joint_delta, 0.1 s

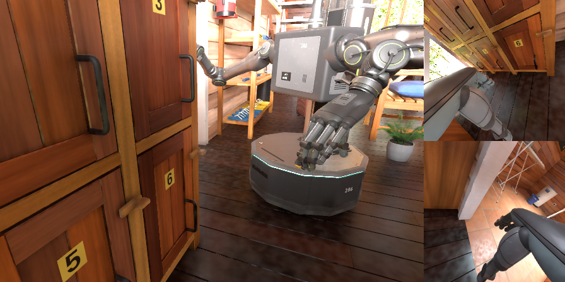R joints 23 63 123 57 -93 35, 567 -452 540, 0 0 -100, 100 0 0, 114, tips 18 -13 147, 25 124 148, 5 125 149, -15 125 145, -33 123 122. L joints -12 98 126 63 -46 47, 480 527 504, 0 0 -100, -100 0 0, 114, tips 18 13 147, 25 -124 148, 5 -124 149, -15 -125 145, -33 -123 122. Torso joints 228. Camera 939 916 737, -37 -87 -34, -92 39 0

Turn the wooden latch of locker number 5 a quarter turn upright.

R502499499500499500500 L498504500500504502500 T474
